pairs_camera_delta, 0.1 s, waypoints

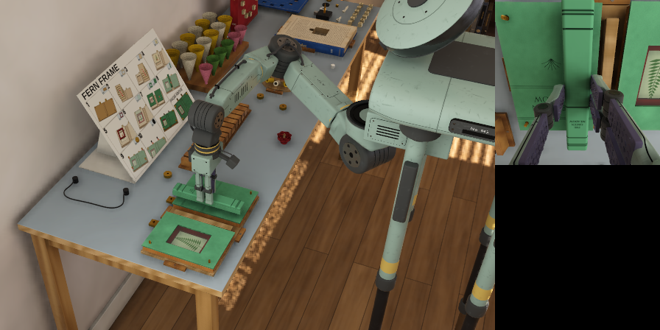R -104 72 1714, -2 77 63, -38 58 -72, 31. Base. Camera 1220, 1 -77 -63

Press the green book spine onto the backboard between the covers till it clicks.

position x=-10 y=+16 z=-19 rotation rx=-4.4 ry=+0.6 rz=-0.7 grip=-7 | base forward=+0 left=+0 turn_left=+0.0
